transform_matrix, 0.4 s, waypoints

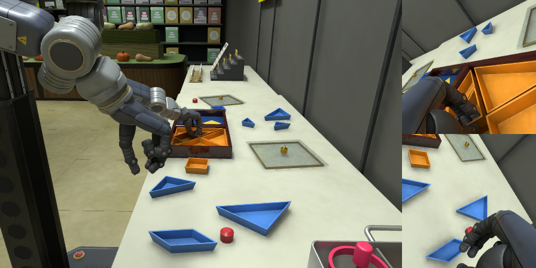R 374 -358 196, -7 -6 -100, 81 57 -9, 14, tips 15 32 124, 23 61 126, 7 61 125, -10 40 66, -22 39 59. L 453 207 34, 21 19 -96, -65 -71 -28, 0, tips 15 -40 125, 25 -54 126, 7 -55 125, -11 -43 56, -22 -42 51. Base. Camera 486 -833 445, -1 93 -36, 100 1 1
right matrix: -0.575 0.815 -0.074 0.374 0.818 0.573 -0.055 -0.358 -0.003 -0.092 -0.996 0.196; gripper: 0.014; thumb: 0.015 0.032 0.124; index: 0.023 0.061 0.126; middle: 0.007 0.061 0.125; ring: -0.010 0.040 0.066; little: -0.022 0.039 0.059
left matrix: 0.730 -0.652 0.206 0.453 -0.683 -0.705 0.189 0.207 0.023 -0.279 -0.960 0.034; gripper: 0.000; thumb: 0.015 -0.040 0.125; index: 0.025 -0.054 0.126; middle: 0.007 -0.055 0.125; ring: -0.011 -0.043 0.056; little: -0.022 -0.042 0.051
base: 0.000 0.000 0.000

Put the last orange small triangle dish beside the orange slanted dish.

right matrix: -0.576 0.814 -0.073 0.388 0.817 0.573 -0.056 -0.257 -0.004 -0.092 -0.996 0.196; index: 0.023 0.060 0.125; ring: -0.010 0.040 0.065; little: -0.021 0.039 0.059
left matrix: 0.730 -0.652 0.205 0.453 -0.683 -0.706 0.188 0.207 0.022 -0.277 -0.961 0.032; gripper: 0.015; thumb: 0.015 -0.032 0.124; index: 0.024 -0.063 0.126; middle: 0.007 -0.064 0.125; ring: -0.010 -0.041 0.058; little: -0.022 -0.041 0.053
